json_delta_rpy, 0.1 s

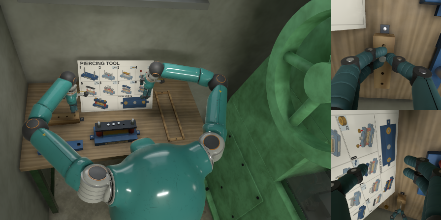R 527 -135 203, 33 7 -94, -93 16 -32, 60, tips 0 -39 145, 12 38 147, -12 38 146. L 560 233 102, 1 -1 -100, -99 15 -1, 0, tips 0 8 145, 12 -6 146, -12 -11 147. Base. Camera -326 287 1216, 52 -37 -77, -38 -91 18

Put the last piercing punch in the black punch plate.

{"right": {"grip": 0.49}, "left": {"position": {"x": -4.8, "y": -7.6, "z": 12.9}}}
